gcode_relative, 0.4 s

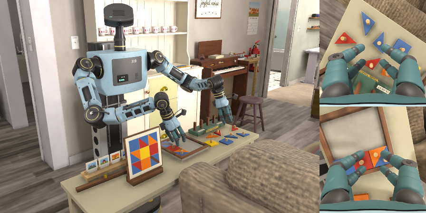R 507 -2 860, 12 37 -92, 96 -29 1, 30, tips 19 -23 131, 19 23 131, -19 23 131, -19 -23 131. L 533 366 874, 31 18 -93, 50 -87 0, 31, tips 19 24 131, 19 -23 131, -19 -23 131, -19 23 131. Base. Camera 1298 -841 1407, -70 64 -31, 68 74 0

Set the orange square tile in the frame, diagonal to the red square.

T1 G91 G1 X-38.4 Y-66.3 Z-7.7 A-1.4 B0.4 C-13.5 S30.1
T2 G91 G1 X0.0 Y0.0 Z0.0 A0.0 B0.0 C0.0 S30.4
